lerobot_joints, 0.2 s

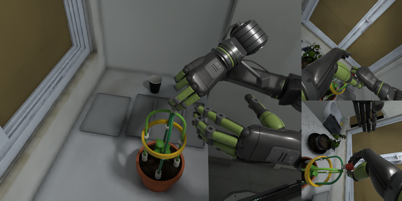R joints 89 35 -39 108 60 -94 -5, 524 -156 402, 57 -21 -79, 59 77 23, 20, tips 15 29 124, 24 65 125, 6 64 125, -10 42 56, -22 42 51. L joints 89 29 -49 118 44 -66 133, 471 -39 497, 25 -96 -10, -97 -25 -5, 96, tips 15 12 123, 21 -106 124, 4 -106 125, -13 -107 122, -28 -104 102. Torso joints 293. Base. Camera 668 223 781, -14 -71 -69, -99 15 4
{"right_j1.pos": 89.2, "right_j2.pos": 35.5, "right_j3.pos": -39.5, "right_j4.pos": 107.8, "right_j5.pos": 59.9, "right_j6.pos": -94.1, "right_j7.pos": -4.5, "right_grip.pos": 21, "right_thumb_x.pos": 14.6, "right_thumb_y.pos": 29.5, "right_thumb_z.pos": 123.9, "right_index_x.pos": 24.2, "right_index_y.pos": 65.1, "right_index_z.pos": 125.1, "right_middle_x.pos": 6.2, "right_middle_y.pos": 64.2, "right_middle_z.pos": 124.7, "right_ring_x.pos": -10.2, "right_ring_y.pos": 42.5, "right_ring_z.pos": 56.0, "right_little_x.pos": -21.9, "right_little_y.pos": 42.0, "right_little_z.pos": 51.2, "left_j1.pos": 89.5, "left_j2.pos": 28.9, "left_j3.pos": -48.9, "left_j4.pos": 118.1, "left_j5.pos": 44.2, "left_j6.pos": -66.2, "left_j7.pos": 132.8, "left_grip.pos": 100, "left_thumb_x.pos": 15.0, "left_thumb_y.pos": 12.0, "left_thumb_z.pos": 123.1, "left_index_x.pos": 21.1, "left_index_y.pos": -105.6, "left_index_z.pos": 124.2, "left_middle_x.pos": 4.0, "left_middle_y.pos": -106.2, "left_middle_z.pos": 125.3, "left_ring_x.pos": -12.6, "left_ring_y.pos": -106.9, "left_ring_z.pos": 121.5, "left_little_x.pos": -28.1, "left_little_y.pos": -104.4, "left_little_z.pos": 102.2, "t1.pos": 293.4, "forward.pos": 0.0, "left.pos": 0.0, "turn_left.pos": 0.0}

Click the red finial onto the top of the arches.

{"right_j1.pos": 88.4, "right_j2.pos": 35.8, "right_j3.pos": -39.5, "right_j4.pos": 108.5, "right_j5.pos": 59.5, "right_j6.pos": -93.7, "right_j7.pos": -4.3, "right_grip.pos": 6, "right_thumb_x.pos": 17.4, "right_thumb_y.pos": 44.6, "right_thumb_z.pos": 119.9, "right_index_x.pos": 22.3, "right_index_y.pos": 54.2, "right_index_z.pos": 122.1, "right_middle_x.pos": 6.0, "right_middle_y.pos": 58.1, "right_middle_z.pos": 122.6, "right_ring_x.pos": -10.6, "right_ring_y.pos": 42.0, "right_ring_z.pos": 56.4, "right_little_x.pos": -21.2, "right_little_y.pos": 41.2, "right_little_z.pos": 52.0, "left_j1.pos": 89.5, "left_j2.pos": 28.9, "left_j3.pos": -48.9, "left_j4.pos": 118.1, "left_j5.pos": 44.2, "left_j6.pos": -66.2, "left_j7.pos": 132.8, "left_grip.pos": 100, "left_thumb_x.pos": 15.0, "left_thumb_y.pos": 12.0, "left_thumb_z.pos": 123.1, "left_index_x.pos": 21.1, "left_index_y.pos": -105.6, "left_index_z.pos": 124.2, "left_middle_x.pos": 4.0, "left_middle_y.pos": -106.2, "left_middle_z.pos": 125.3, "left_ring_x.pos": -12.6, "left_ring_y.pos": -106.9, "left_ring_z.pos": 121.5, "left_little_x.pos": -28.2, "left_little_y.pos": -104.4, "left_little_z.pos": 102.2, "t1.pos": 293.4, "forward.pos": 0.0, "left.pos": 0.1, "turn_left.pos": 0.0}
